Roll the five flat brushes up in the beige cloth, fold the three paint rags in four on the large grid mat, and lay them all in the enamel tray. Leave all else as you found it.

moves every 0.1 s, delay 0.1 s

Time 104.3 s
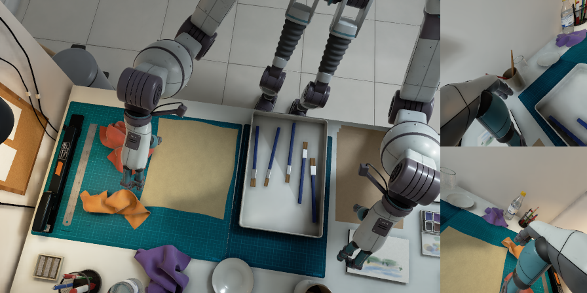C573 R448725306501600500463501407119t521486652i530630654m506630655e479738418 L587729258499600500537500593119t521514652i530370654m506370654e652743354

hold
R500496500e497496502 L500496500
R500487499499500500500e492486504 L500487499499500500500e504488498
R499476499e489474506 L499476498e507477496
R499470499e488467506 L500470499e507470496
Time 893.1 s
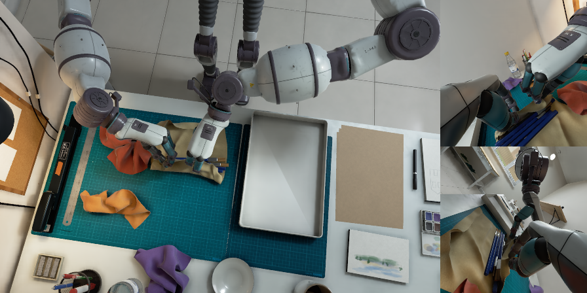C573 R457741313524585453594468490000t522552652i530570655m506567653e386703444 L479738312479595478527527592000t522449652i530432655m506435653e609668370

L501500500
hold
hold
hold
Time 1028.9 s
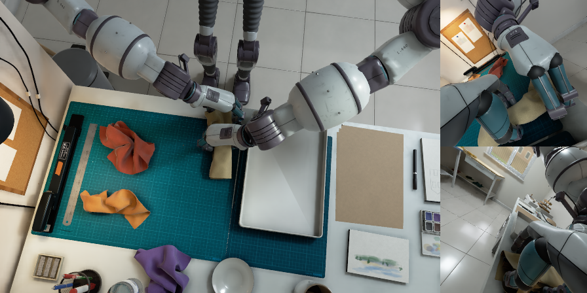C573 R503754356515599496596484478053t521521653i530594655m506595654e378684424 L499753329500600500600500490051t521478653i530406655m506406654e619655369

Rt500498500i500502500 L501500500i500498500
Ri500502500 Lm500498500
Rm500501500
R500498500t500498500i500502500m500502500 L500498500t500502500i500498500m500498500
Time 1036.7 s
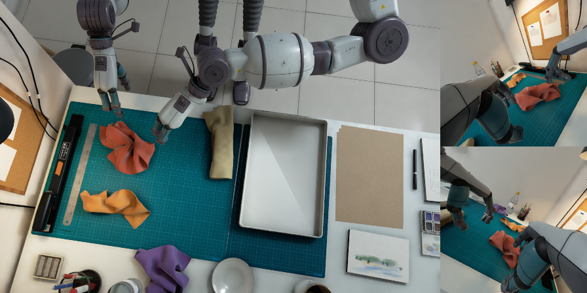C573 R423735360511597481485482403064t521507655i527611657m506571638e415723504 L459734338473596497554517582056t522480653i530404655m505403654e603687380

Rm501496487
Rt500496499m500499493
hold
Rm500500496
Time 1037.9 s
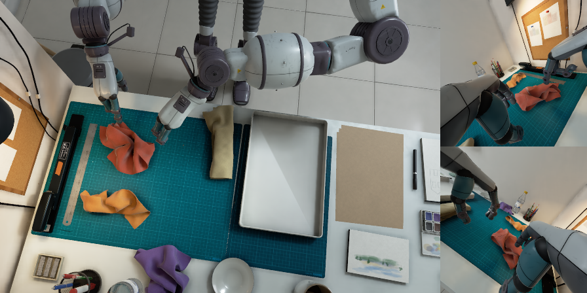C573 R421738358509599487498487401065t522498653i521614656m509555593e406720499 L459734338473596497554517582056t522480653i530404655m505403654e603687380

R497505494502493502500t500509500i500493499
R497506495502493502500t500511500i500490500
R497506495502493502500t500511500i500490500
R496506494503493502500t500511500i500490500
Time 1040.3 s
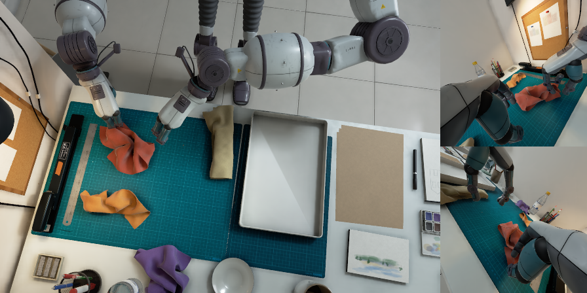C573 R416751351503600493528492404008t521538653i523578655m508554593e391713490 L459734339473596497554517582056t522480653i530404655m505403654e603687380

R499508501495502498500
R499508501496502498500
R500506501497502499500
R501504501498501500500
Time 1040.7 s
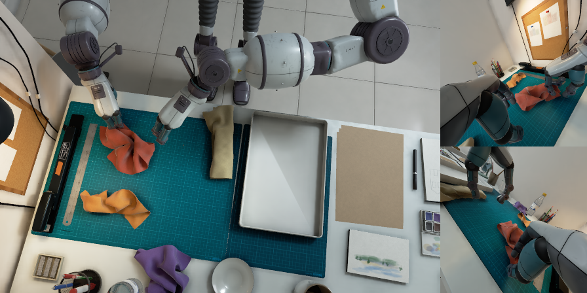C573 R415754351505599486525485404008t521538653i523578655m508554593e394715494 L459734339473596497554517582056t522480653i530404655m505403654e603687380

hold
hold
R500502498t501500501
R501502497
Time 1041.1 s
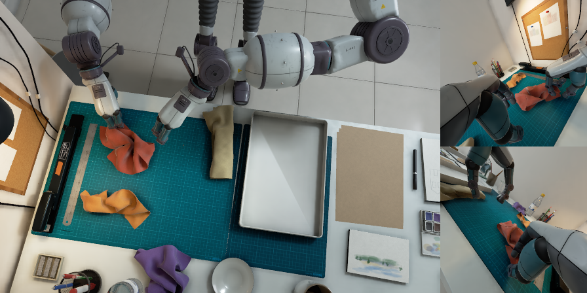C573 R415754351505599484525484404008t520538653i523578655m508554593e395715496 L459734339473596497554517582056t522480653i530404655m505403654e603687380

R501502496501500500500
R502502496t501501500
R502502495
R502501496501500500500t501502499
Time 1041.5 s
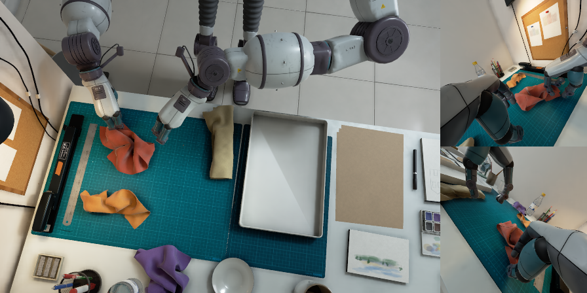C573 R416754350504599486525485404009t521537654i523578655m508554593e395715494 L459734339473596497554517582056t522480653i530404655m505403654e603687380

R501500496503500501500
R501498496505500501500t501502499
R501497496505500502500t501500500
R501497497506500502500t500499500
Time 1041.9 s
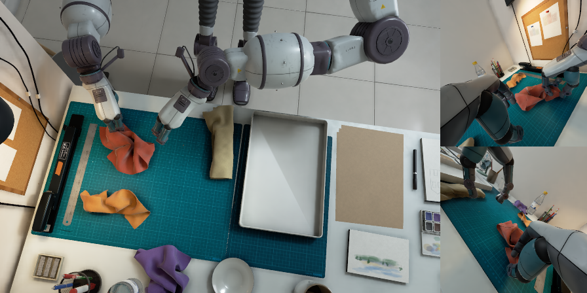C573 R416754348504599490525489404007t522539653i523578655m508554593e394716490 L459734338473596497554517582056t522480653i530404655m505403654e603687380

R501497497506500502500
R501497497506501502500
R501498498
hold
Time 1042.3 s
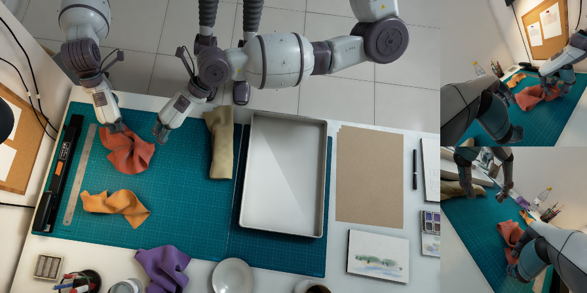C573 R416753347501600498524497403007t522538653i523578655m508554593e393715484 L459734338473596497554517582056t522480653i530404655m505403654e603687380

hold
hold
R500500501501499500500t500498500i500502499
R499501502502499501500
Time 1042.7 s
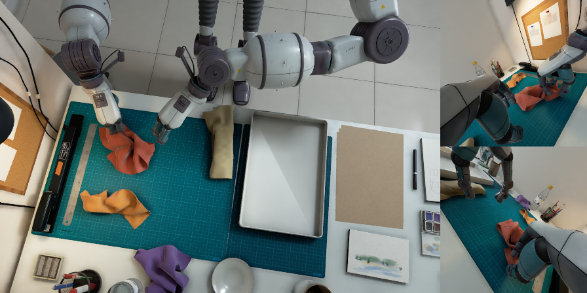C573 R417753347500600499524499403008t522538653i523578655m508554593e393715483 L459734339473596497554517582056t522480653i530404655m505403654e603687380

R499501503502499501500t499496500i499504500
R499502503502500500500
R499502503500500500500
R499503502497500499500t500498500i500502500
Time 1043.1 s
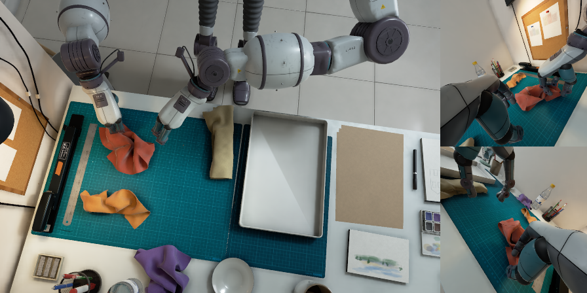C573 R416753348499600501525501403012t521535653i523581655m509554593e392715483 L459734338473596497554517582056t522480653i530404655m505403654e603687380

R499504502496500499500
R500504502496500499500i500501500
Re505502507
R500501500499500499500
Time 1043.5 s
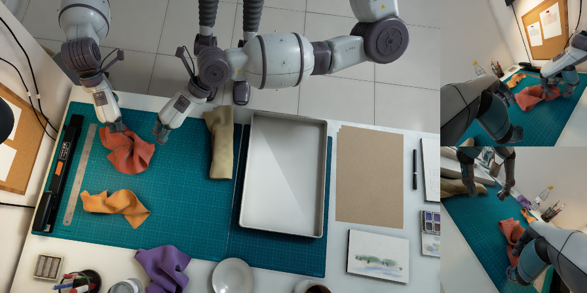C573 R416754349501600498525498403015t521533653i523583655m509554593e393715486 L459734338473596497554517582056t522480653i530404655m505403654e603687380

hold
hold
hold
hold
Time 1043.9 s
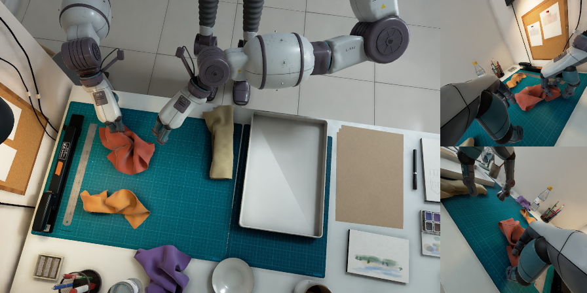C573 R416755349502600496525496403015t521533653i523583655m509554593e394715487 L459734338473596497554517582056t522480653i530404655m505403654e603686380

R499500500498494502500
R499500500497489505500
R498500500497486506500
R498500499497486505500
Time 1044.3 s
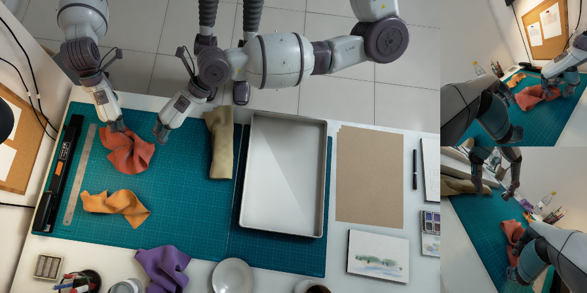C573 R416755349497600493535495406015t521533653i523583655m509554593e391713487 L459734338473596497554517582056t522480653i530404655m505403654e603686380

R498500499497486505500
R499500499497487505500t500501500i500498500
R499500499497490503500t500503500i500497500m500500499
R500500499498493501500t501507499i501493499m500500497
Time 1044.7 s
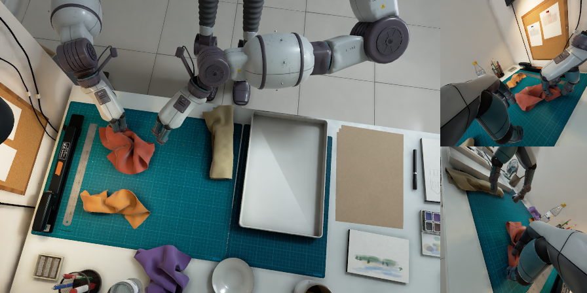C573 R415755348492599488553494415014t521533653i523582655m509554593e383708486 L459734338473596497554517582056t522480653i530404655m505403654e603686380

R500501499498495501500t501513497i502487497m500499496
R500500498498496501500t500501500i500499500m500500501
R500500499499495500500t500499500i500501500
R500500499499496500500t500502500i500497500m500500499
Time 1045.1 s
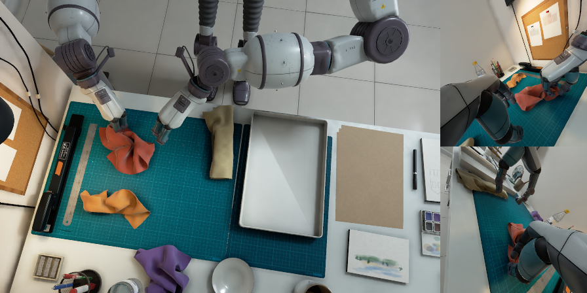C573 R415755348491598484559492419003t522541652i524575654m509554591e381706486 L459734339473596497554517582056t522480653i530404655m505403654e603686380

R500500498500498501500t501512497i502487496m500500496
R501500498501500502500t502518495i503482494
R502499498502501502500t501516495i502485495m500500496
R503500499503501502500m500500496
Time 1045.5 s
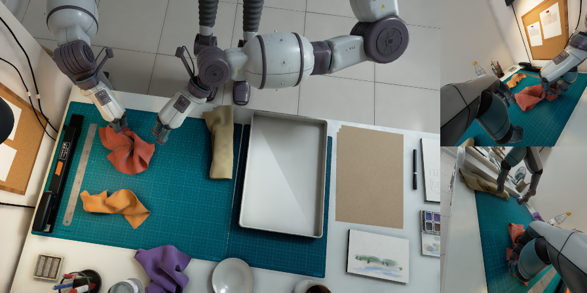C573 R415755347490598485561494421000t523547651i525567652m509554588e380705484 L459734338473596497554517582056t522480653i530404655m505403654e603686380

R502499498502502502500i502488496m500500496
R502499498502502502500t501514496m500500496
R502499498502502502500t501513496m500500496
R502499498502501502500t501512496i502489496m500500496
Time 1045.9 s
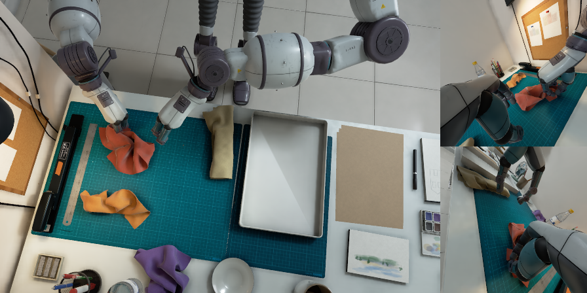C573 R416754346487598488559498419000t522547651i525567653m509554583e381706482 L459734338473596497554517582056t522480653i530404655m505403654e603686380

R501500499502501501500t501510497i502491497m500501497
Rt500508498i501493498m500501498
Rt500506498i500494498
Rt500505499i500495499m500501499
Rt500503499i500497499
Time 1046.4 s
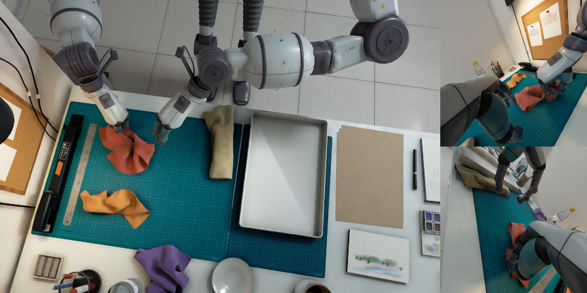C573 R416754346486598490558501419000t522547652i525567653m509555579e381707480 L459734338473596497554517582056t522480653i530404655m505403654e603686380

hold
Rt500504499i500496499
Rt500505499
Ri501496499
Ri501495499
Rt501506498
hold
Rt501507498i501494498
hold
Rt500507498
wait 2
R501495499
R502490498
R502488498
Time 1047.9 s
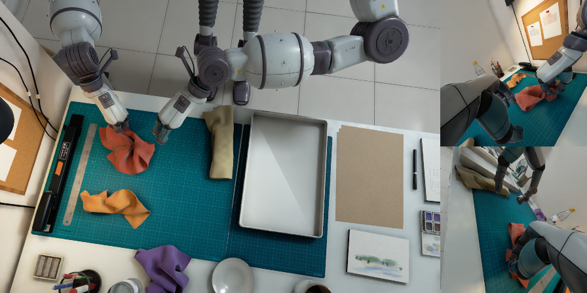C573 R416753346486598490558501419000t522547652i525567654m509556578e381707480 L459734338473596497554517582056t522480653i530404655m505403654e603686380

R502488498e500501496
R504486495501500499500
R506485492502500497500
R506484490502500496500
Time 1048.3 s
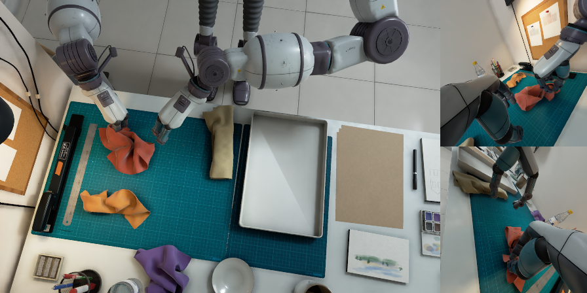C573 R418748344487599491558501419000t522547652i525567654m509556578e381707478 L459734339473596497554517582056t522480653i530404655m505403654e603687380

R506486492502500496500
R506486492502500496500
R506486492502500497500
R504491494
